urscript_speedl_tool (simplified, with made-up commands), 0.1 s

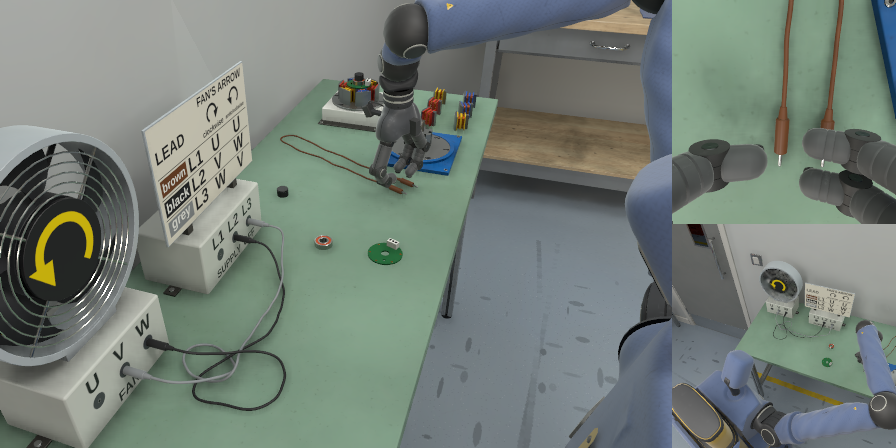R 129 629 1089, 5 100 6, 67 -8 74, 22, tips 0 -23 159, 15 22 160, -15 22 160. Base. Camera 1517, 0 57 82, 100 1 0

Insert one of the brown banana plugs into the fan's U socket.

speedl(in_tool([0.044, -0.015, 0.095, 0.00, -0.04, 0.08]), a=5)
rq_move(218)
set_thumb([0.000, 0.000, 0.000])
set_index([0.000, 0.000, 0.000])
set_middle([0.000, 0.000, 0.000])
set_base([0.000, 0.000, 0.00])
